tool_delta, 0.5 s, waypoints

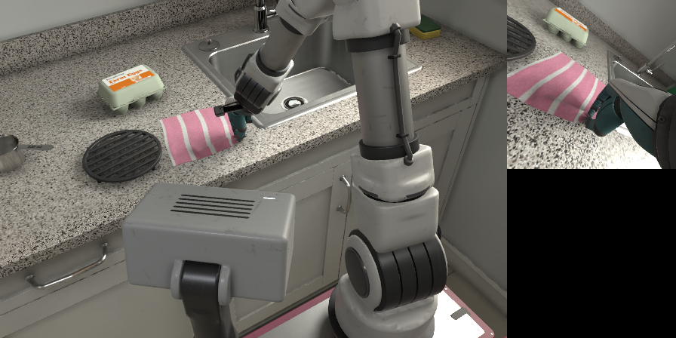R -63 699 881, -1 100 1, -34 -1 94, 0, tips 16 39 121, 17 55 122, 7 43 68, -10 41 61. Camera 1625, -3 68 74, 100 4 0

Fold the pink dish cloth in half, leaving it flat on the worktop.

R501505503500500500500t500506499i500495499m500500496r500501496
